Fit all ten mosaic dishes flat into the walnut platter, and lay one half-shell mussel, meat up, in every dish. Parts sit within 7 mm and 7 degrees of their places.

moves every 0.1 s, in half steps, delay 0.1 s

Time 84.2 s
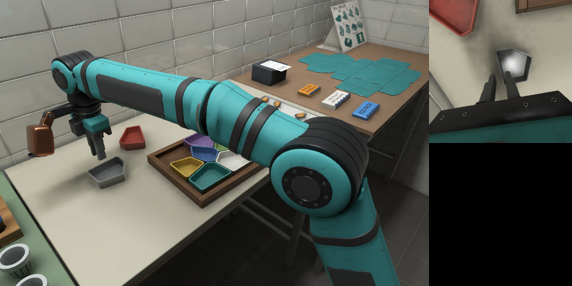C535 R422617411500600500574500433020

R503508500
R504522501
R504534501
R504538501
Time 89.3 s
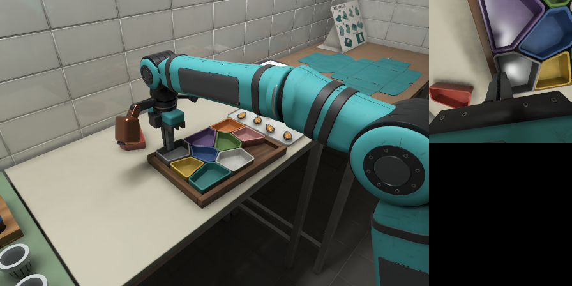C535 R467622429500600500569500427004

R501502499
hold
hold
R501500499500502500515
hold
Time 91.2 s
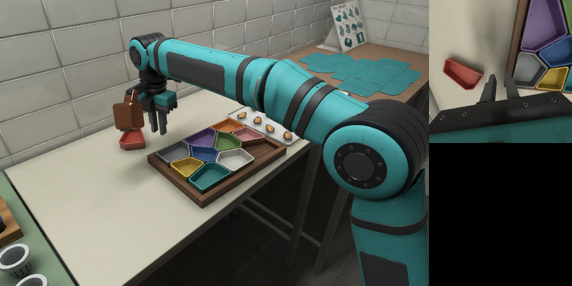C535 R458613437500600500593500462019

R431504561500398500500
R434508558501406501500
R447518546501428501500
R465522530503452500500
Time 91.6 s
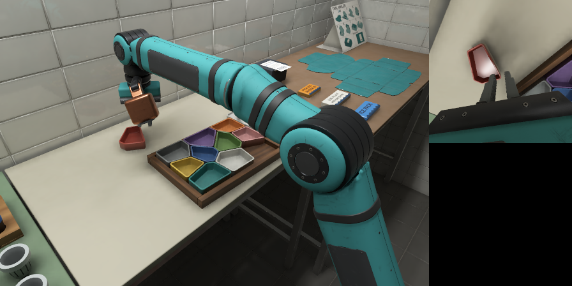C535 R445614447500600499598501522019

R484516515501476499500
hold
R501500501500498500500
hold
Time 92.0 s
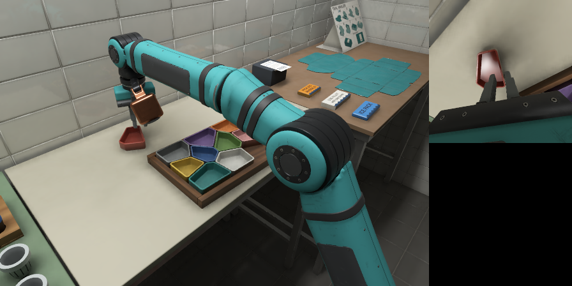C535 R442617450500600500593500537019

hold
R501498499
hold
R501504499
R503516500
R503528503
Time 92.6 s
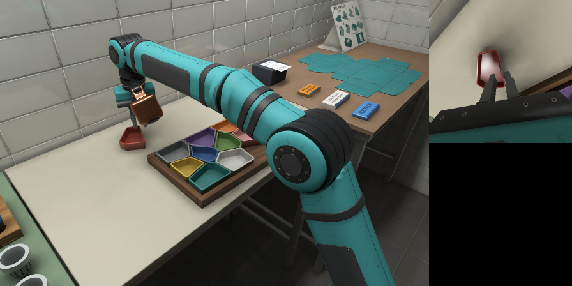C535 R442617450500600500593500537019

R504538501
R503536500
R503530500
R503518500
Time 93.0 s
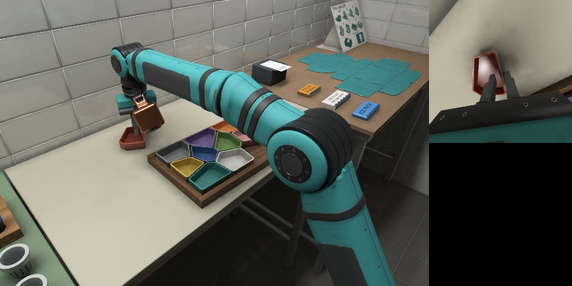C535 R442624450500600500593500537019

R503510500
R501504499
hold
hold
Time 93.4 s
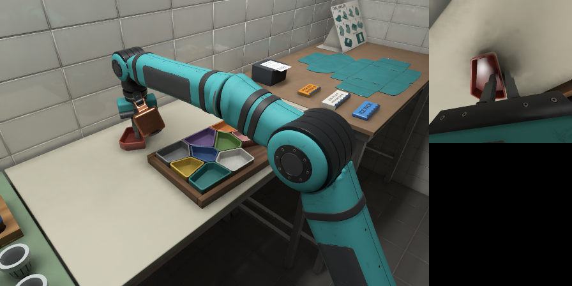C535 R442626451500600500593500537019

R503496500500502500480
hold
hold
hold
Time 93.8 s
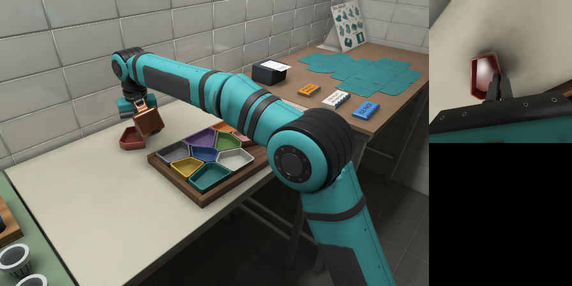C535 R442626451500600500593500536004

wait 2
R501486499
R501472499
R501458499
R506450497
R521438493500506500500
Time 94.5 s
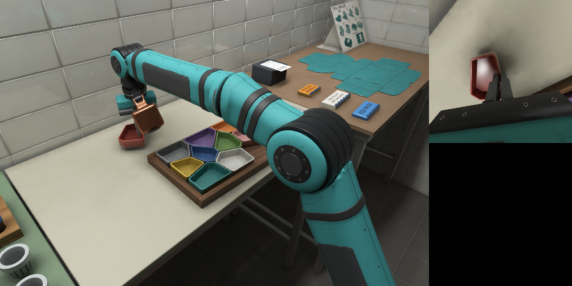C535 R442623451500600500593500536004

R544430488501514501500
R583438476500526503500
R617456468500536503500
R638478462500546500500
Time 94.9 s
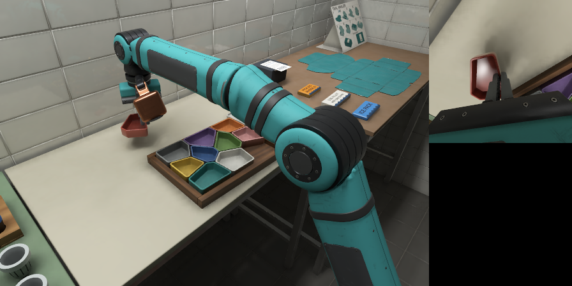C535 R446614449500600500595500531004

R645490460499550499500
R646496459499554499500
R646496459500556500500
R646496459500558500500
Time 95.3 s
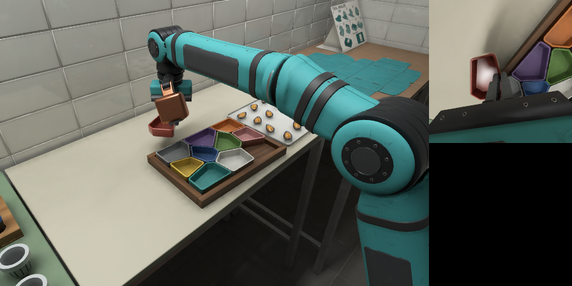C535 R473610442500600500600500500004

R644496459500560500500
R644496459500558500500
R644496459500558500500
R645496458500554500500
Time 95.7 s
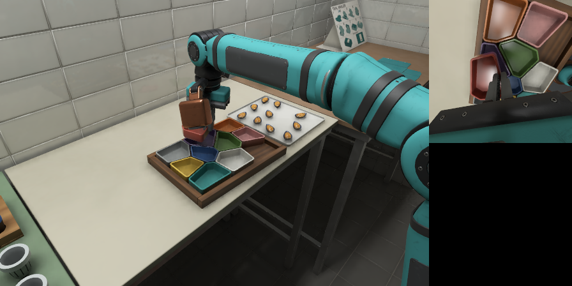C535 R498610436499600500593501464004

R644498459500550500500
R639502460499544499500
R628506463499538499500
R600512471499526499500
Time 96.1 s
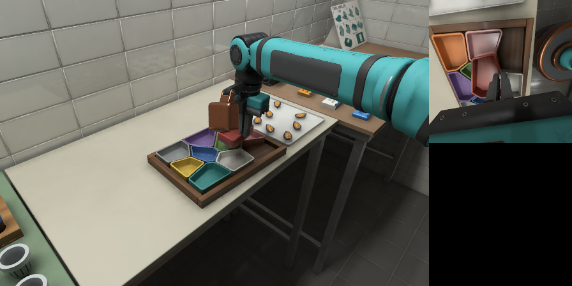C535 R524610429499600500578501437005

R567516480501516499500
R534514489501508499500
hold
hold
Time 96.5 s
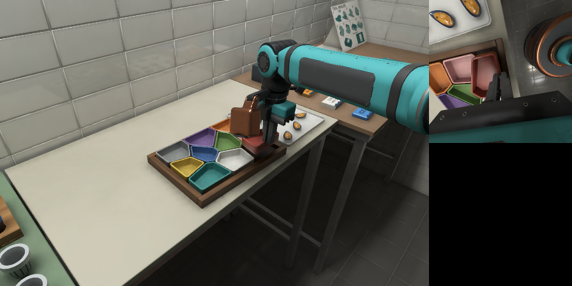C535 R538613425500600500569500427004

hold
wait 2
R503498500500498500500
R503502503
R500512503500498500500
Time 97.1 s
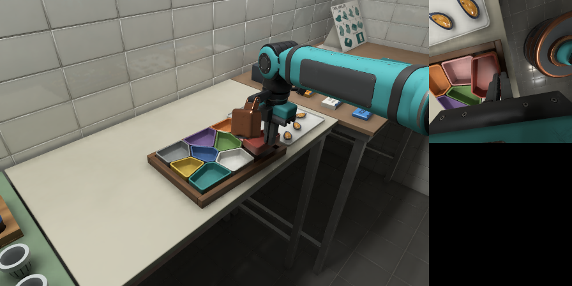C535 R538614425500600500569500427004

R497524503
R497530500
R500530497
R500524497
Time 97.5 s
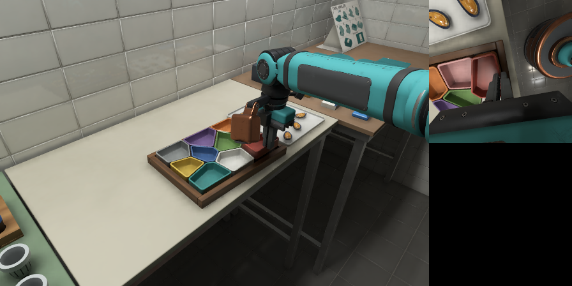C535 R538618426500600500569500428004

R500516497
R500508497
hold
hold
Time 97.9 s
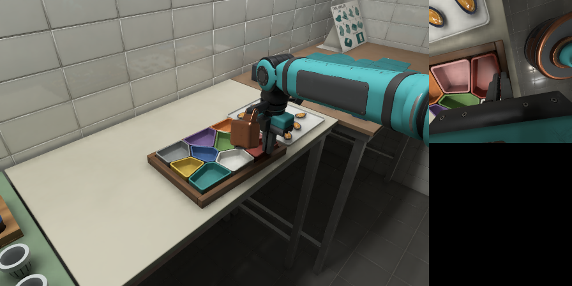C535 R538622426500600500569500428004

hold
R501498499500500500515
hold
hold
hold
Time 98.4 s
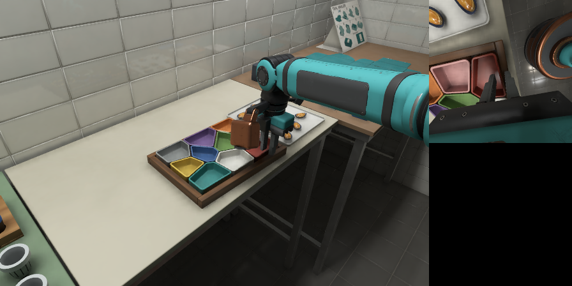C535 R538622426500600500569500428020

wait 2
R500482497
R501466501
R504452516501496501500
R511450540501492501500
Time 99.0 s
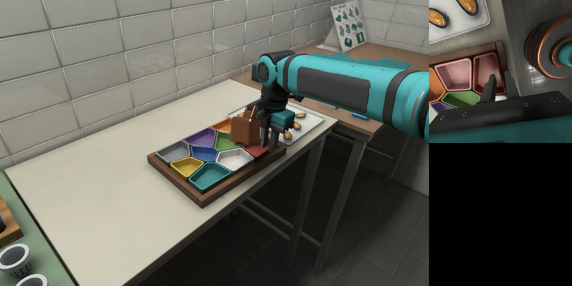C535 R538618426500600500569500428019

R520460578500486500500
R530474612500482500500
R537488639500476500500
R540494648500472500500
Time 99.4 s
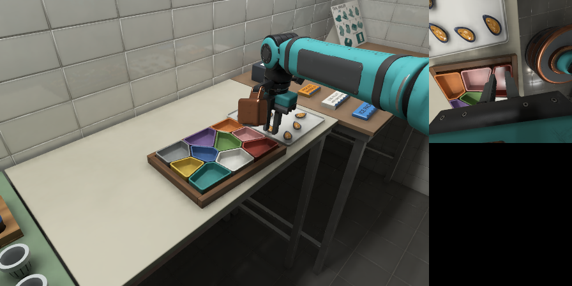C535 R541612441499600500575500434019

R541498649501470499500
R540498648501468499516
R540498648501466499500
R540498648501466499500
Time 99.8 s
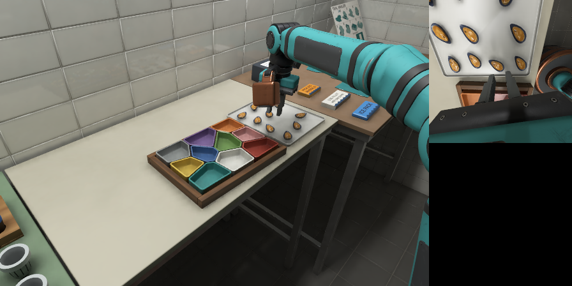C535 R548612467499600500586500450033

R540500648501468499500
R538502646501470499500
R537508642501474499500
R533518629503478500500
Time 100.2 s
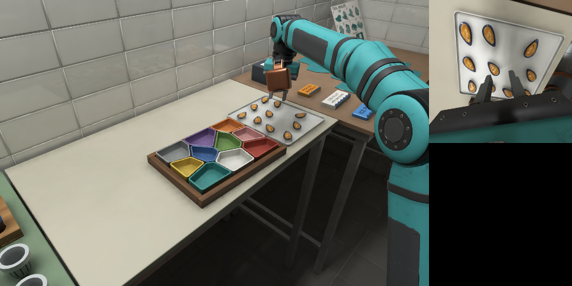C535 R555612494500600499595500468035

R525528595503484500500
R514534555
R507524521501496499500
hold
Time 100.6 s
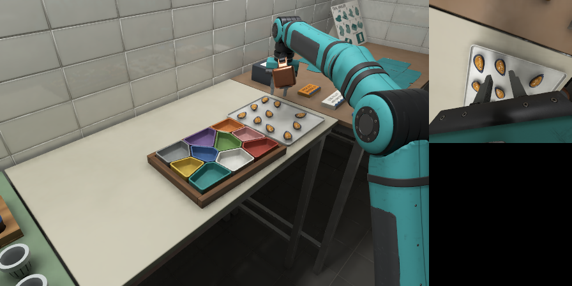C535 R559617510499600500597500476035

hold
R499498499
hold
hold
hold
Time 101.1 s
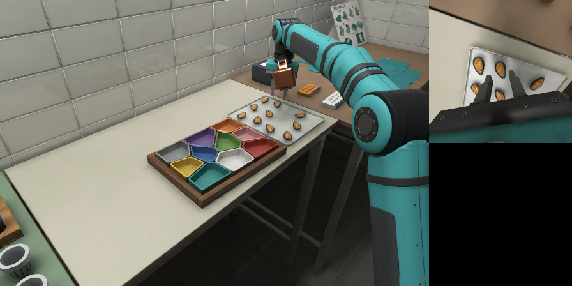C535 R559619511500600500597500477035

R499496496
hold
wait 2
R499510496500498500500
R500524494500494500500
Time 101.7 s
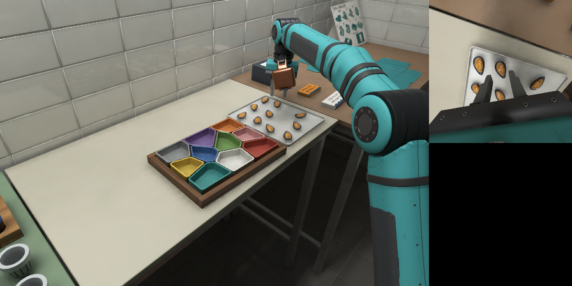C535 R559619511500600500597500477035

R500538494
R500542494500494500500
R501536496
R500526497
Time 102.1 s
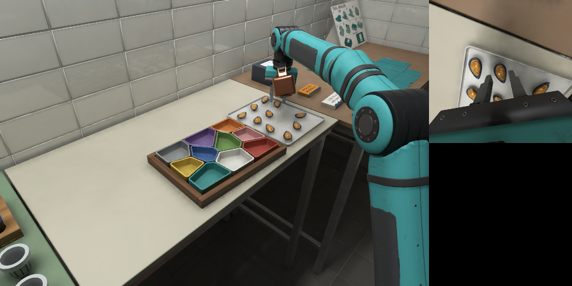C535 R559626510500600500598500480035

R500514497
R500506497
hold
hold
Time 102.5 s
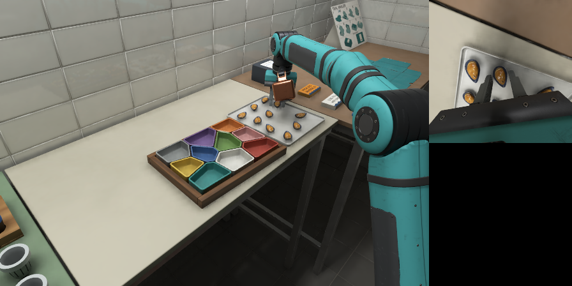C535 R559629510500600500598500481035

R500498497500500500497
hold
R500496497500500500497
hold
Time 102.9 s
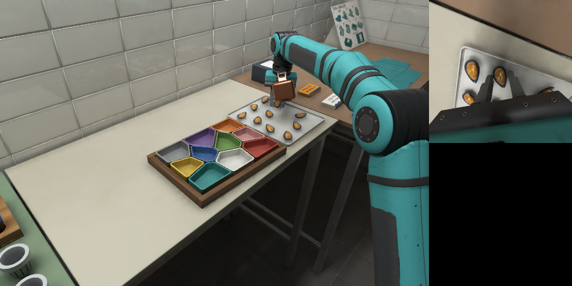C535 R559629510500600500598500481030

R500496497501500501497
hold
R500498497500500500497
hold
